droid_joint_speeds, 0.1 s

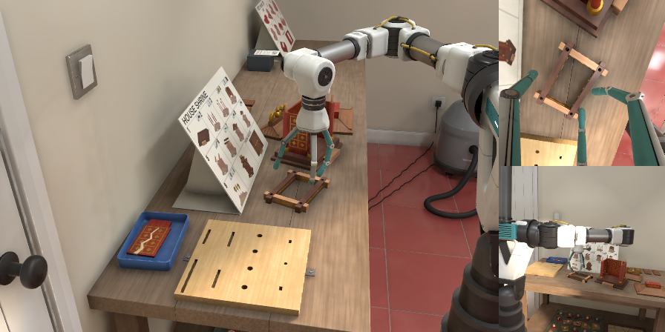R joints 96 66 -94 116 -91 87 68, 434 -253 48, 0 0 -100, -95 30 0, 95, tips 0 -104 197, 25 15 199, -25 14 199. Torso joints 291. Base. Camera 334 907 724, 20 -85 -49, -98 -22 -2

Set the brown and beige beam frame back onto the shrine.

[0.00, 0.00, 0.00, 0.00, 0.00, 0.00, 0.00, 0.46, 0.000, 0.000, 0.000, 0.000, 0.000, 0.000, 0.000, 0.000, 0.000, 0.000, 0.000, 0.000, 0.00]
